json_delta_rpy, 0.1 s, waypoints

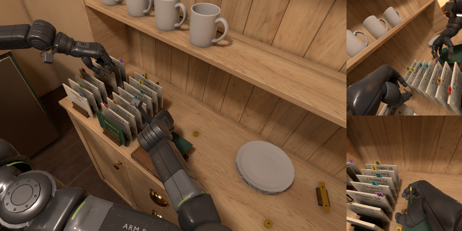R 413 -256 112, 21 60 -77, 92 -38 -4, 44, tips 16 17 124, 21 75 124, 4 76 124, -12 87 121, -28 76 109. L 492 -39 213, 19 -29 -94, -51 79 -34, 5, tips 15 -32 125, 16 -61 125, 6 -44 75, -10 -40 66, -21 -39 60. Base. Camera -22 -499 726, 61 22 -76, 38 -93 3

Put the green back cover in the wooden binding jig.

{"right": {"position": {"x": 1.6, "y": 3.5, "z": -0.2}, "rotation": {"roll": -0.1, "pitch": 0.1, "yaw": 0.1}, "grip": 0.29, "thumb": {"thumb_x": -0.8, "thumb_y": 12.6, "thumb_z": -1.9}, "index": {"index_x": 0.0, "index_y": -5.9, "index_z": -0.3}, "middle": {"middle_x": -0.1, "middle_y": -0.9, "middle_z": -0.2}, "ring": {"ring_x": -0.4, "ring_y": -6.2, "ring_z": 0.3}, "little": {"little_x": 0.1, "little_y": -0.1, "little_z": 0.0}}, "left": {"position": {"x": 0.8, "y": 4.1, "z": 0.0}, "grip": 0.06, "thumb": {"thumb_x": 0.1, "thumb_y": 0.2, "thumb_z": 0.0}, "index": {"index_x": -0.1, "index_y": -0.6, "index_z": 0.1}, "middle": {"middle_x": -0.1, "middle_y": 0.1, "middle_z": 0.2}, "ring": {"ring_x": -0.1, "ring_y": -0.2, "ring_z": 0.4}, "little": {"little_x": 0.4, "little_y": 0.1, "little_z": -0.1}}, "base": {"forward": 0.0, "left": -0.5, "turn_left": -0.2}}
